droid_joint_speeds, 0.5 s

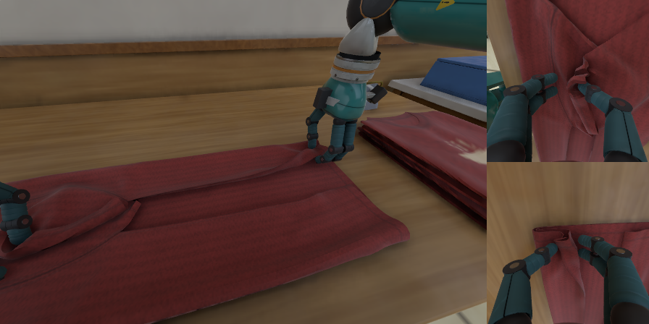R joints 59 42 -52 91 -115 92 40, 479 -167 828, 2 1 -100, -97 -23 -2, 31, tips 0 -25 145, 12 23 147, -12 23 147. L joints 22 64 -25 128 -106 102 65, 265 293 838, -18 -4 -98, 96 20 -19, 31, tips 0 25 146, 12 -24 147, -12 -23 147. Torso joints 486. Base. Head 0 42. Camera 192 0 1050, 74 0 -67, 0 -100 0

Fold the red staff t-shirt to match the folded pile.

[-0.01, 0.00, -0.01, 0.02, 0.09, 0.10, 0.03, 0.76, 0.000, 0.000, 0.000, 0.000, 0.000, 0.000, 0.000, 0.000, 0.000, 0.11, 0.08, -0.23, 0.03, 0.15, -0.11, 0.13, 0.76, 0.000, 0.000, 0.000, 0.000, 0.000, 0.000, 0.000, 0.000, 0.000, 0.002, 0.000, 0.000, 0.000, 0.00, 0.00]
